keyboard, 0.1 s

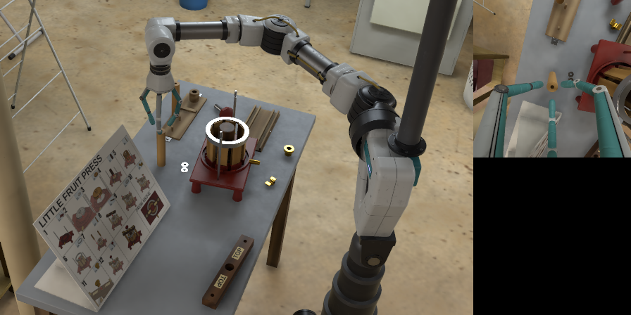R -150 1214 1520, 0 100 0, 86 1 -51, 44, tips 0 -29 200, 24 14 200, -25 14 200. Base. Camera 1378, 5 66 75, 100 -7 0

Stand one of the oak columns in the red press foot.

> a1 f11 x4 thumb 0 4 0 index -3 -2 0 middle 3 -2 0
